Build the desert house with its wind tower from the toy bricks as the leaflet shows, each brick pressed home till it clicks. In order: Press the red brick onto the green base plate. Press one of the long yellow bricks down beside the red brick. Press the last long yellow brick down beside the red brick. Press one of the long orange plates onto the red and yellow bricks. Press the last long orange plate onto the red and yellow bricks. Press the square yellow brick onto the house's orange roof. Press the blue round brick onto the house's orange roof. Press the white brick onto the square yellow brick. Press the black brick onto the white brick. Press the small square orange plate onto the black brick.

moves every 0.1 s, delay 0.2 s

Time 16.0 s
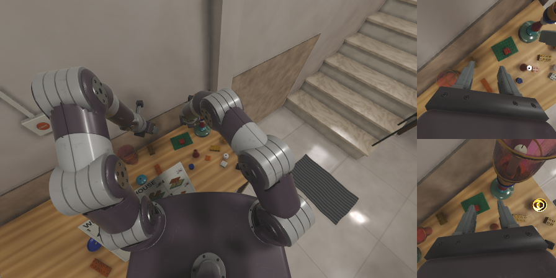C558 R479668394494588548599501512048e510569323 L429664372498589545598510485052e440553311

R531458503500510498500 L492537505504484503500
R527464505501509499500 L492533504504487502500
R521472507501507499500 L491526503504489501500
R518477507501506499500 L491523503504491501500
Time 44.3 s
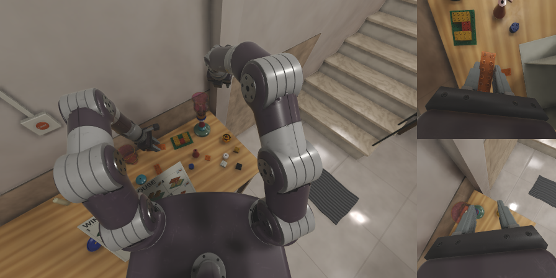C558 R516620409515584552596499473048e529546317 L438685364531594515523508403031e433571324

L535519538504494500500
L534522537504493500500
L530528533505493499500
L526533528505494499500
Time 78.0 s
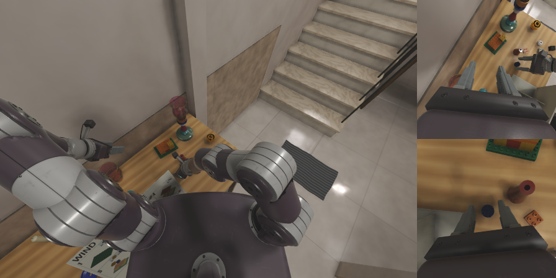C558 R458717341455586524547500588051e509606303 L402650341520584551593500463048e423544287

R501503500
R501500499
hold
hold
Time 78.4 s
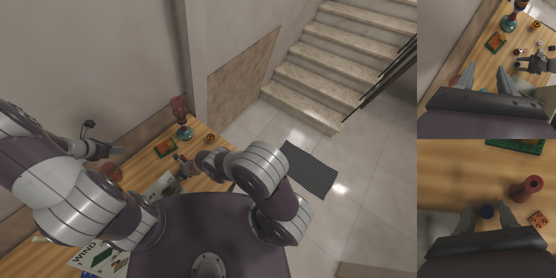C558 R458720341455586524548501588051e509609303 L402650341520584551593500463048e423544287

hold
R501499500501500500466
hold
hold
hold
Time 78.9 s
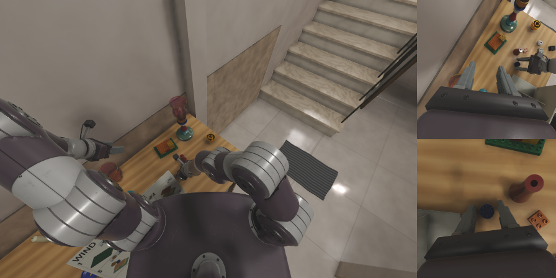C558 R458720341455586525547500588031e510609303 L402650341520584551593500463048e423544287

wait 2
R500486500
R499471501
R493461504499497501500
R485458509499495502500
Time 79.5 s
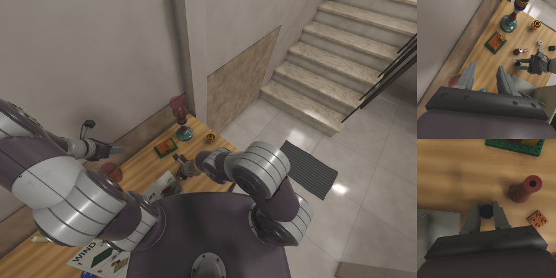C558 R458715341454585525548500588030e510604302 L402650341520584551593500463048e423544287

R479466518501496500500
R476478525503497499500
R475487529504498499500
R476491531505499500500
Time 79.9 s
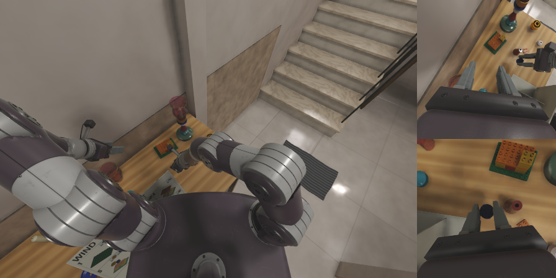C558 R450700347453585523543499590030e504592309 L402649341520584551593500463048e423544288

R476494532506499500500
R477496532507499500500
R478498531507500500500
R478500531507500500500
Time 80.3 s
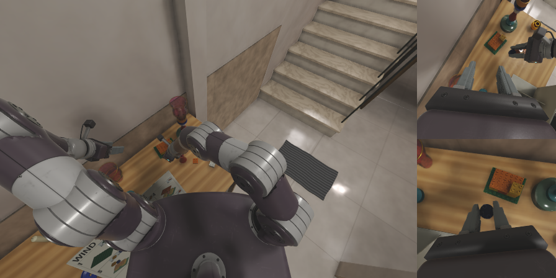C558 R440698361453584528540492591030e497594316 L402650341520584551593500463048e423544287

R479506530508500499500
R481512527509501498500
R487516518507501499500
R495518509504501500500
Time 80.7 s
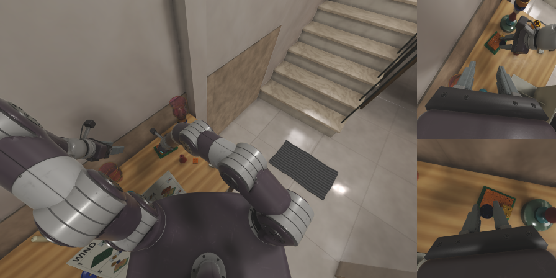C558 R431700374455581536540482590030e490603321 L402650341520584551593500463048e423544287

R499513504
R500505500501500500500
R500500499
hold
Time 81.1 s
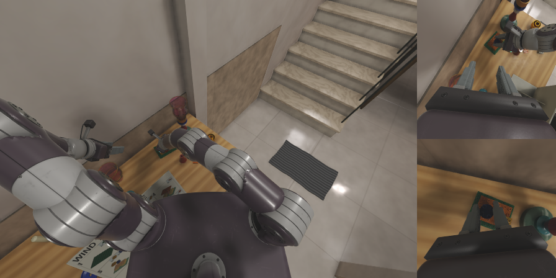C558 R428707378456580541541477588030e489610321 L403649341520584551593500463048e423544287

hold
hold
R502499499
hold
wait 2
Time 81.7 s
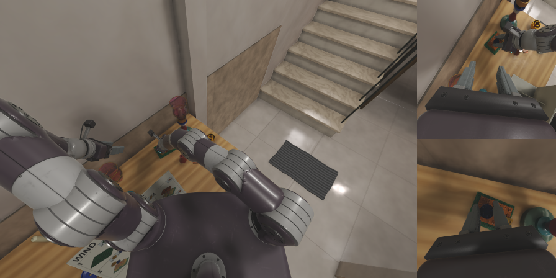C558 R428707378456580541541477588030e489611321 L403650341520584551593500463048e423544287

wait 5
R502503499
R502507499499500500500
R501505500
R501503501
R502502502
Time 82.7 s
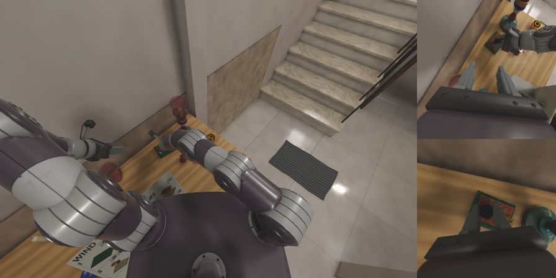C558 R428709378456580540541478589030e489612322 L403650341520584551593500463048e423544287

R501501502500500501500
R500500502495500502500
R502501502488500502500
R502502501484500501500e512518507 Le498499501
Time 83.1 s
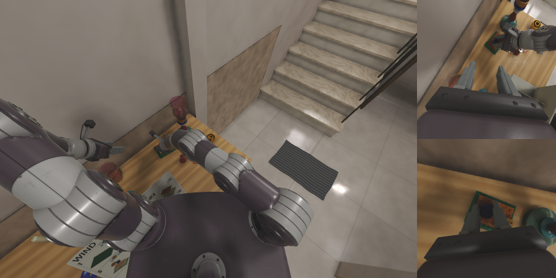C558 R428709380454580539541480589030e489612324 L403648341520584551593500463048e424543287

R504503500481500499500
R508510502485501497500
R501499499500500500500 L501499499
hold
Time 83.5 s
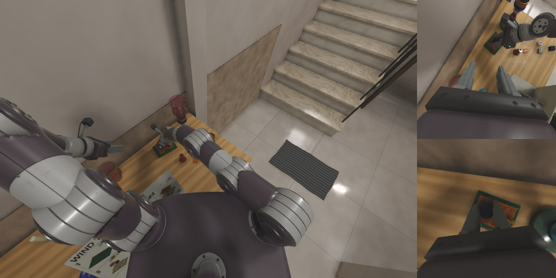C558 R428709381452585521541500591030e494619326 L402647341520584551593500463048e423542287

hold
hold
hold
hold
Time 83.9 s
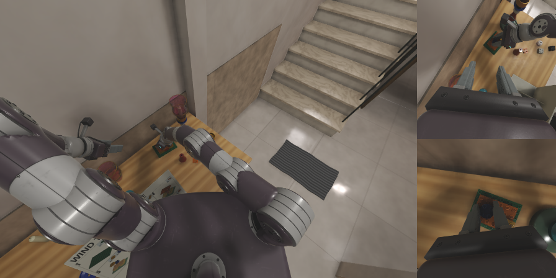C558 R427708380452584524540497591030e493616326 L402647341520584551593500463048e424542287

R503499499499500500500
R504500500
R504501500498500499500
R504501500
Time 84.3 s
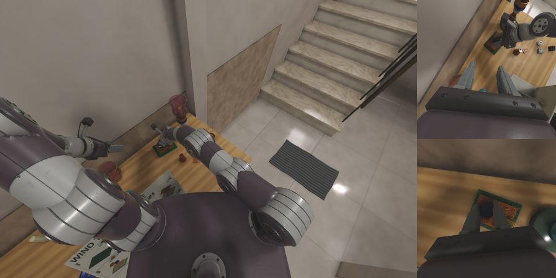C558 R428708380452584523540498591030e493617326 L402647341520584551593500463048e424542287

R503501499499500500500
R501500499
hold
hold
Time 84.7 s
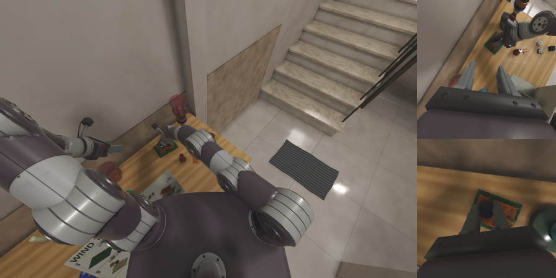C558 R428709380452585521540500591030e494618326 L402647341520584551593500463048e424542287

hold
hold
R501500498500500500510
hold
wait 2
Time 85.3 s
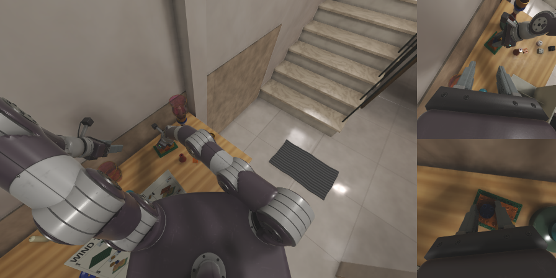C558 R428709380452585521540500591040e494619326 L402647341520584551593500463048e424542287

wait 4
R502498499
hold
hold
hold
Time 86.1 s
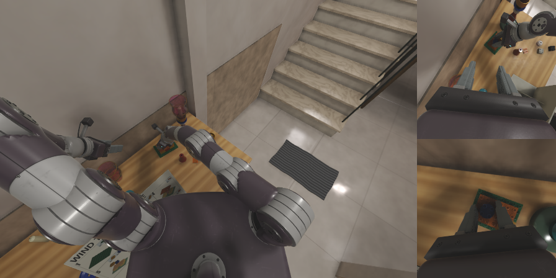C558 R428709380452585521540500591040e494618326 L402647341520584551593500463048e424542287

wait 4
R501488499
R501477500500501500500
R506474500499507501500
R514478499499512502500
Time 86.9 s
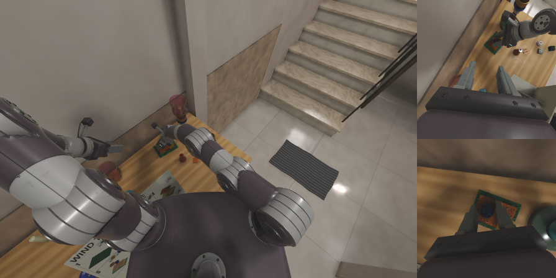C558 R428705380452585522541500591040e493613327 L402647341520584551593500463048e424542287

R521486499499515502500
R524493499498517501500
R527498498498518500500
R530502497499518500500
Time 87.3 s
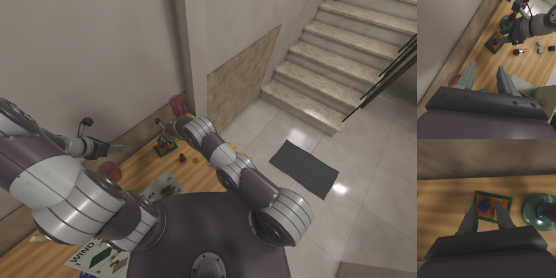C558 R435698381456584530560503580040e494599327 L402647341520584551593500463048e424542287

R532503496500518500500
R534503495500518500500
R535501495501518501500e519502483 Le492492506
R535501495502518502500e502486502
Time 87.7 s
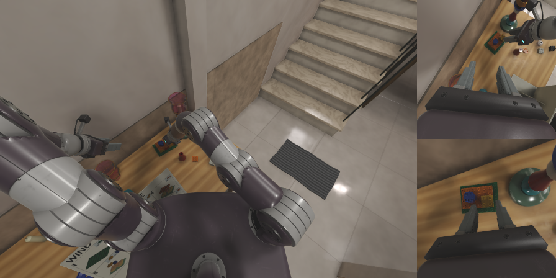C558 R448694380467587538580504560040e495588326 L402640341520584551593500463048e427538284

R535502494503517502500e499486506 Le489493508
R537507491501518501500
R539505489500518500500
R538504488500518499500
